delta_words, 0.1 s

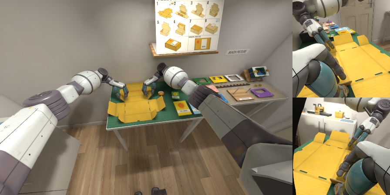R 21 642 601, -6 89 -44, -98 -14 -15, 18, tips 22 36 153, 30 75 155, 6 75 154. L -205 644 568, 19 89 -41, -98 15 -14, 14, tips 22 -38 153, 29 -72 155, 6 -72 155. Base. Head -9 49. Camera 686, 0 75 66, 100 0 0

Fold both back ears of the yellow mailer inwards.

R left 4 near 1 tipright 3 close 7t499502500i500495500m500495500 L right 4 down 1 tipleft 3 close 10t500496500i500507499m500506499 B500500500 E500500
